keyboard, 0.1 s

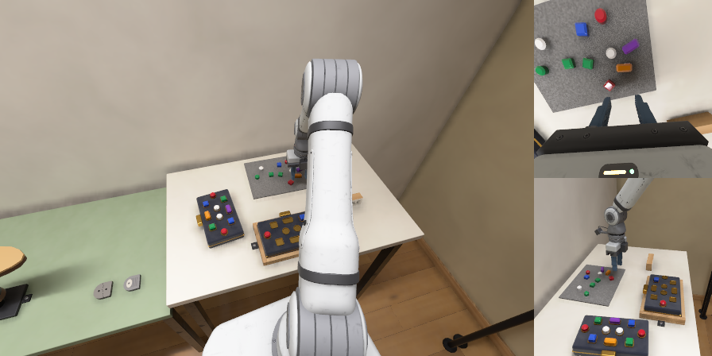R 128 709 677, 0 100 0, 100 0 10, 42. Base. Camera 778, 0 73 68, 100 0 0

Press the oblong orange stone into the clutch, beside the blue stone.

> d1 f4 w14
